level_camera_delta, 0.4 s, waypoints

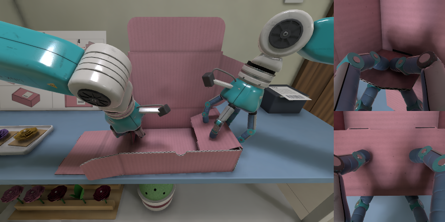R 134 223 274, -31 95 -1, 66 22 72, 66, tips 0 -40 123, 41 0 123, 0 40 123, -40 0 123. L -96 246 309, -3 84 53, 72 39 -58, 4, tips 0 9 117, 10 0 117, 0 -8 116, -7 0 116. Base. Head 0 32. Camera 288, 0 53 85, 100 0 0

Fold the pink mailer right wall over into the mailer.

R504520504501500467485t500506500i499500500m500490500r511500500 L500503501500500500496t500491494i482500487m500516488r516500489 B500500500
